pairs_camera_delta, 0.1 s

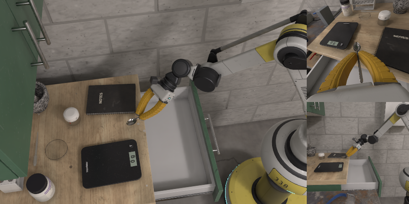R -54 59 1277, -64 72 28, -56 -68 47, 3. Camera 2055, -3 -56 -83

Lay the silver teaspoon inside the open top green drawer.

position x=+46 y=-12 z=+7 rotation rx=-0.3 ry=-1.9 rz=-3.6 grip=-3
